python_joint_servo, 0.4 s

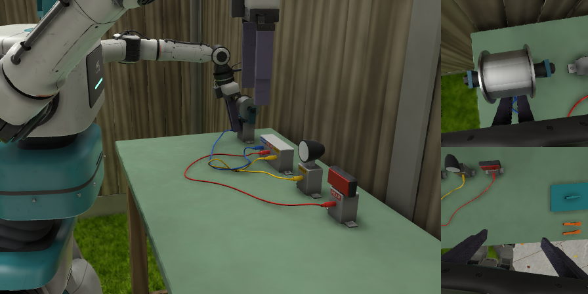R joints 136 29 -108 86 -51 99 -126, 436 -145 1181, 0 0 -100, 0 -100 0, 128. L joints 83 73 -88 66 89 -71 6, 513 601 888, 24 5 -97, 22 -98 0, 11. Torso joints 357. Base. Camera 288 -947 1350, 11 94 -32, 99 -11 1
right.servo_j([2.365, 0.501, -1.876, 1.494, -0.898, 1.734, -2.200])
right.gripper.move(0.128)
left.servo_j([1.444, 1.271, -1.540, 1.147, 1.552, -1.232, 0.099])
left.gripper.move(0.011)
torso.move(0.357)
base.move(0.000, 0.000, 0.000)

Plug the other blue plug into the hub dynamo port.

left.servo_j([1.438, 1.292, -1.538, 1.183, 1.547, -1.217, 0.113])
left.gripper.move(0.000)
